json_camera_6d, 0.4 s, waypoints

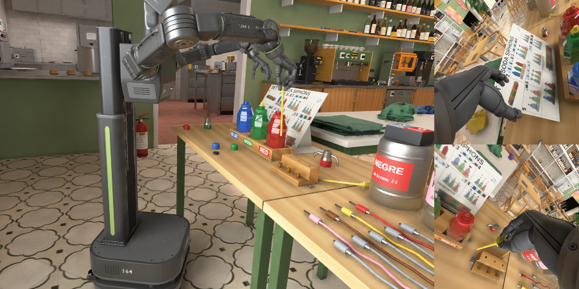R 236 -206 1028, -4 96 27, 96 -4 29, 5, tips 11 28 106, 18 45 105, 3 45 104, -8 34 53, -18 33 48. L 228 -353 1521, -6 96 28, -90 -17 41, 63, tips 13 -2 105, 20 -77 105, 5 -77 105, -8 -34 55, -18 -33 50. Base. Camera 1123, 5 -96 -28
{"right": {"position": [0.236, -0.206, 1.028], "rotation": [-0.288, -0.269, 0.919, 0.957, -0.037, 0.289], "gripper": 0.005, "thumb": [0.011, 0.028, 0.106], "index": [0.018, 0.045, 0.105], "middle": [0.003, 0.045, 0.104], "ring": [-0.008, 0.034, 0.053], "little": [-0.018, 0.033, 0.048]}, "left": {"position": [0.228, -0.353, 1.521], "rotation": [-0.442, 0.227, -0.868, -0.895, -0.171, 0.411], "gripper": 0.063, "thumb": [0.013, -0.002, 0.105], "index": [0.020, -0.077, 0.105], "middle": [0.005, -0.077, 0.105], "ring": [-0.008, -0.034, 0.055], "little": [-0.018, -0.033, 0.050]}, "base": [0.000, 0.000, 0.000]}

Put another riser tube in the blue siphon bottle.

{"right": {"position": [0.162, -0.300, 1.159], "rotation": [-0.417, -0.266, 0.869, 0.907, -0.068, 0.415], "gripper": 0.000, "thumb": [0.012, 0.035, 0.104], "index": [0.018, 0.041, 0.103], "middle": [0.004, 0.042, 0.103], "ring": [-0.008, 0.034, 0.052], "little": [-0.017, 0.033, 0.048]}, "left": {"position": [0.228, -0.353, 1.521], "rotation": [-0.442, 0.227, -0.868, -0.895, -0.171, 0.411], "gripper": 0.063, "thumb": [0.013, -0.002, 0.105], "index": [0.020, -0.077, 0.105], "middle": [0.005, -0.077, 0.105], "ring": [-0.008, -0.034, 0.055], "little": [-0.017, -0.033, 0.050]}, "base": [0.000, 0.000, 0.000]}
